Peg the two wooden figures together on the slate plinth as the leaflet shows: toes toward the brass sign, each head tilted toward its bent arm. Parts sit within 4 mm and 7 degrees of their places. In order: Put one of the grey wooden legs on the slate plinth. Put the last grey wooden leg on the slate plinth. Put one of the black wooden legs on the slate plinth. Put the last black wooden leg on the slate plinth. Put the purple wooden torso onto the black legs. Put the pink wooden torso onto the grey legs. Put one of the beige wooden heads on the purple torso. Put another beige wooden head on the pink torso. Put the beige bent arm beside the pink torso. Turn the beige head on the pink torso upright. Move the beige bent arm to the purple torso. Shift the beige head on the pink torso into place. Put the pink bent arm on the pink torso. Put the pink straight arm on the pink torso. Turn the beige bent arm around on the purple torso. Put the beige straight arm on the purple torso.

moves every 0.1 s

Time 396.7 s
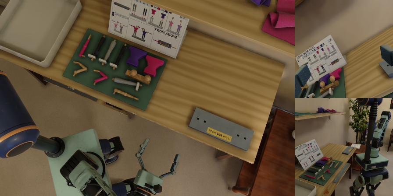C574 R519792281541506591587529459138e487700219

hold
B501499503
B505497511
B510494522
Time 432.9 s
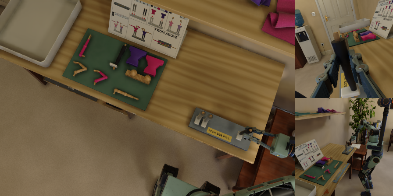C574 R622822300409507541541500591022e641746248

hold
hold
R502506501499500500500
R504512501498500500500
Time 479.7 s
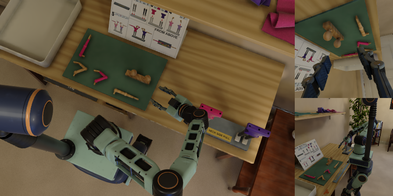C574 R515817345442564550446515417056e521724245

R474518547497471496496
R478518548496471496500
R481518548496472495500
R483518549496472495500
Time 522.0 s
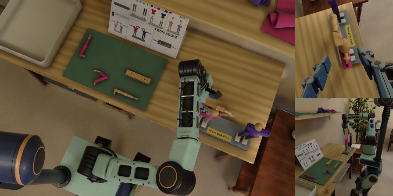C574 R567776323541589481460500408061e524710250

R500499500
hold
hold
hold
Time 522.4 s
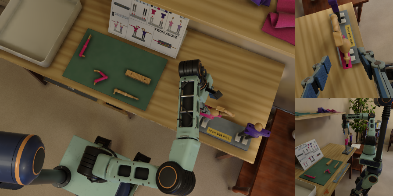C574 R567776323541589482460499408061e523710250

Re494492501
Re482478504
Re473470508
Re470469511
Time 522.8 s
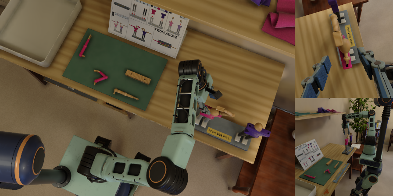C574 R567776323541589481460499408061e517702252

Re469471513
R500500501e470475515
Re471478516
Re472480517
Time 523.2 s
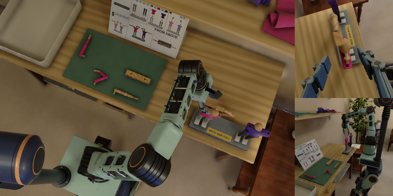C574 R567776323541589481460499408061e504691259

Re473483517
R500500500e475486517
R500500500500500499500e478489516
Re480491515
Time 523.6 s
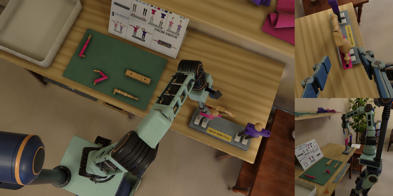C574 R567776323542589481460500408061e493685266

Re481492515
Re483494514
Re486496513
hold
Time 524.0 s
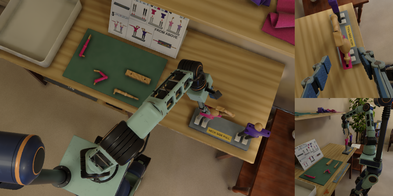C574 R567776323542589482460500408061e486682273

hold
R501500499
hold
hold
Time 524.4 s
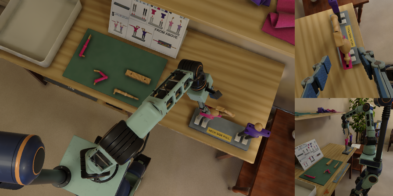C574 R567776323542589482460500408061e486682273

R507509497502500504500
R514518494504500507500
R515521493503501507500
R510519496502500504500
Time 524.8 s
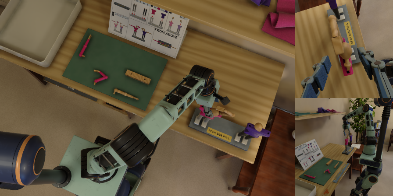C574 R572783321534593485460500409061e492685272

R507518498
R506518497
R506518497
R505516497500500500500
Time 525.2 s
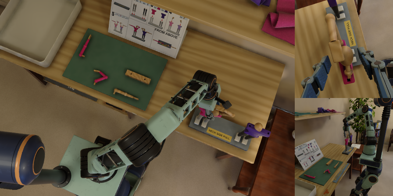C574 R575791319533593486460500408061e497688272

R503509499
hold
R500500500
R500500499500500500460
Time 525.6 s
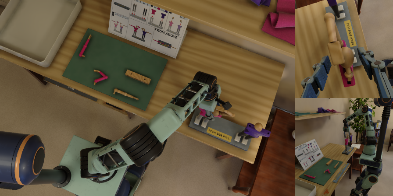C574 R576792319533593486460500408061e499688273

R500500499500500500460
R500500500500500500460
R500500500500500500460
R500500500500500500460
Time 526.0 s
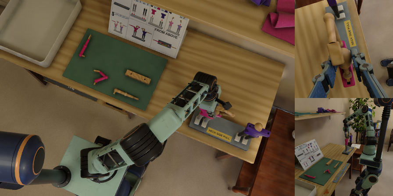C574 R576792319533593486460500408031e499688272

R500500500500500500468
hold
hold
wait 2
R494497503499501498500
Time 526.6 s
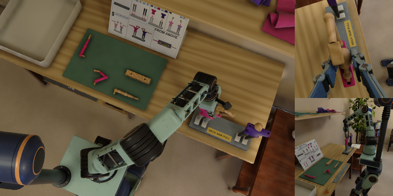C574 R576792319533593486460500408030e499688272

R488494506498501496500
R486493507495500493500
R488494506493501491500
R490495505493501490500
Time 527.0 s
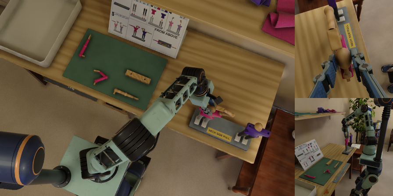C574 R571789322542588479459498409030e493686277

R491495504493501489500
R493494504491501488500
R495493504490502487500
R496493503490502485500
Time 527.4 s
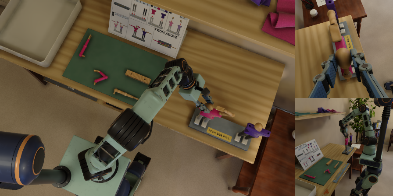C574 R568787324557576468456495410030e490686283

R496493502489502484500
R496493502489501484500
R497494501489502484500
R498495500490502484500
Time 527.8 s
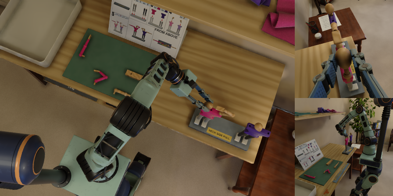C574 R566783325572554456452492412030e491690293

R499496501489501484500
R499496501489501484500
R499497501490502484500
R500498500491502487500
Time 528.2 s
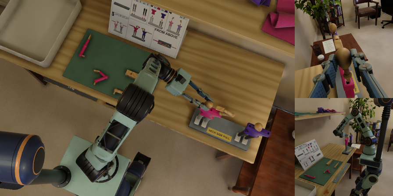C574 R565781325581528448448490415030e494697305

R500498500493501490500
R500499500496500494500
R500500500499500498500
hold
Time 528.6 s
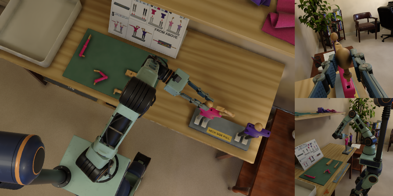C574 R565781326582516446447490416030e495701311

hold
hold
R500504501e505503501
R500508502500500499500
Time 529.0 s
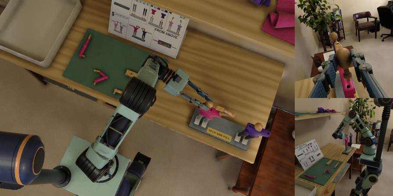C574 R565782326582517446446490416030e496702311

R501509502
R500507501
R500506500
R500505500
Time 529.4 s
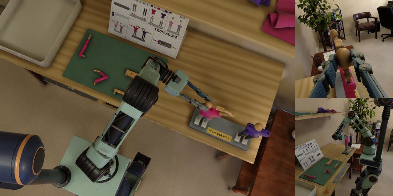C574 R566785326582516446446491416030e497704313

R500505500
R500505500
hold
R500501500
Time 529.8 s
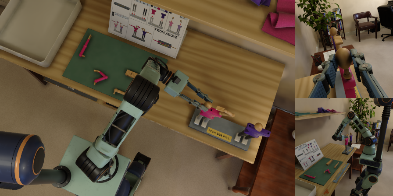C574 R566787326582516446447490416030e498705314

hold
hold
R500504500
R500507500500500500520
R500506500
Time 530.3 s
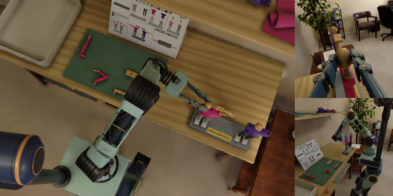C574 R566789326582516446447490416031e499706315

hold
hold
hold
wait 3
R498500501
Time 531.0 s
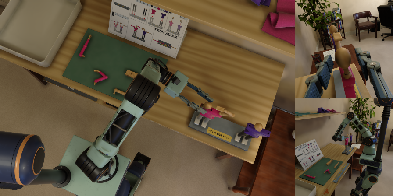C574 R566789326582516446447491416050e499707315

R489498507
R480494512500499501500
R478483510503496503500
R483471502506493506500e482465467
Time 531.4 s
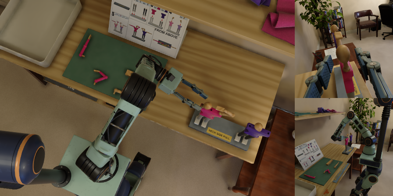C574 R559786330584519448449491414050e494703314

R495462490509491509500e478453443
R506458481512490512493
R510460477513493517500
R509465476514497521488
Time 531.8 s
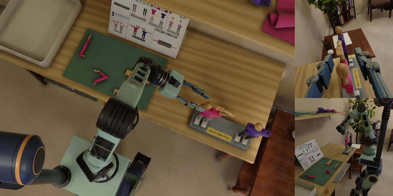C574 R559769322584541464462497408044e479682286

R509475481514500522500
R510483485514503523496
R515492488516504523500
R520497491518503521496
